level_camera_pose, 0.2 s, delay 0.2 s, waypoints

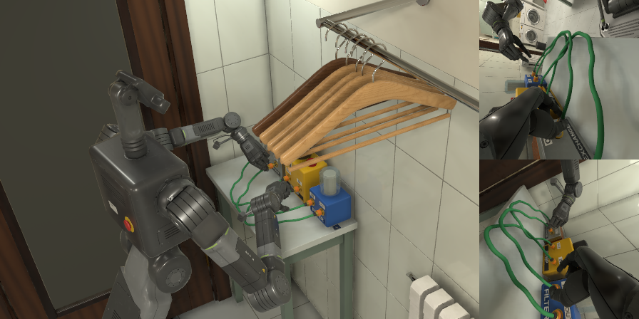R 27 1254 1559, 48 80 35, -15 -33 93, 19, tips 15 23 124, 15 71 125, 6 44 74, -10 40 66, -21 39 60. L -35 1297 1845, 54 81 20, -24 -8 97, 0, tips 17 -37 125, 16 -59 126, 7 -45 63, -10 -43 56, -22 -42 50. Base. Camera 2163, -6 56 83, 99 10 0
R507814640548580535485467593019t500500500i500500500m500500500r500500500l500500500 L491824711554581520476492597000t500500500i500500500m500500500r500500500l500500500 B500500500

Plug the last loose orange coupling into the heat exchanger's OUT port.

R507814640549580535485468593020 Lt500485495i503516494m500500501
